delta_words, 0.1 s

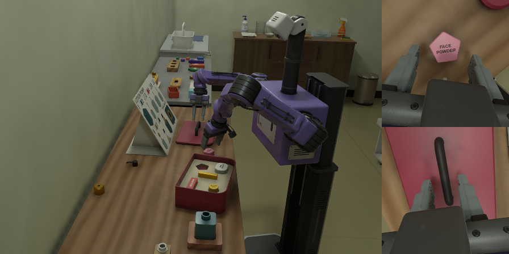R 59 748 1825, -4 96 -29, -99 0 15, 36. L 111 765 1562, -19 94 29, 83 0 56, 71. Base. Camera 1617, 1 40 92, 100 -3 0

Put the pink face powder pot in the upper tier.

R right 0 L left 1 down 4 away 1 B500500500
